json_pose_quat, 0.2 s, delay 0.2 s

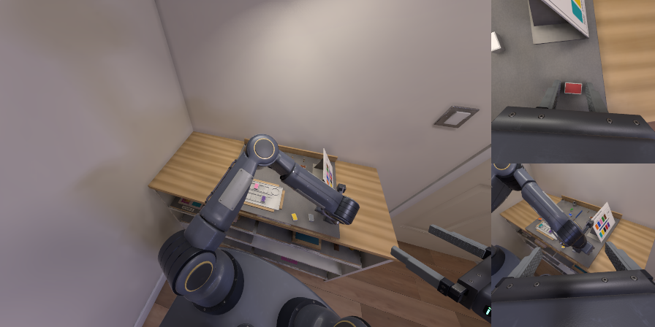R 291 -252 347, 59 64 -50, 73 -68 0, 110. L 472 -149 40, 43 -3 -90, -7 -100 0, 43. Base. Camera 42 32 714, 60 28 -75, 43 -90 0
{"right": {"position": [0.291, -0.252, 0.347], "rotation": [0.202, -0.794, -0.345, -0.458], "gripper": 0.110}, "left": {"position": [0.472, -0.149, 0.040], "rotation": [0.008, 0.975, -0.033, 0.222], "gripper": 0.043}, "base": [0.000, 0.000, 0.000]}

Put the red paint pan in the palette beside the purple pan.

{"right": {"rotation": [0.202, -0.794, -0.346, -0.458]}, "left": {"position": [0.471, -0.149, 0.040], "rotation": [0.007, 0.975, -0.033, 0.221], "gripper": 0.024}}
